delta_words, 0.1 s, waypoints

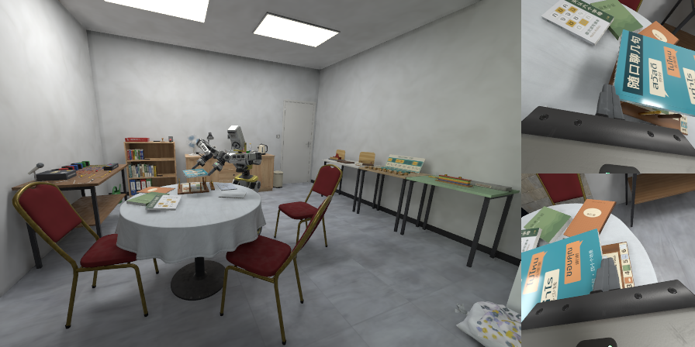R -646 368 1908, -69 64 -35, -43 3 90, 0. L -433 371 1688, -66 66 -35, -49 -2 87, 0. Base. Camera 537, 1 20 98, 100 -3 0

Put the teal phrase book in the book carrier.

R left 10 down 11 away 12 tipnear 1 cw 3 tipright 1 open 1 L left 51 down 10 away 18 tipaway 1 cw 7 tipleft 2 B500500500
